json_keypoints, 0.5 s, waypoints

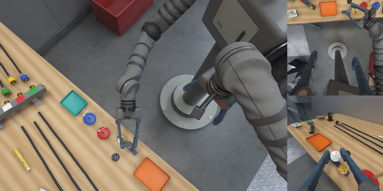R 630 209 69, 37 80 -47, 93 -32 20, 37. L 356 214 335, 0 0 -100, 21 -98 0, 124. Camera 591 285 915, -13 -28 -95, -91 42 0
{"right": {"points": [585.4, 112.5, 124.9, 603.5, 217.7, 63.3, 656.4, 199.8, 74.4]}, "left": {"points": [356.4, 214.3, 454.7, 371.8, 144.0, 334.6, 340.9, 284.6, 334.7]}}

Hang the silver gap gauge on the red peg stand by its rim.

{"right": {"points": [553.2, 77.0, 92.3, 609.8, 185.3, 79.9, 649.7, 153.0, 94.9]}}
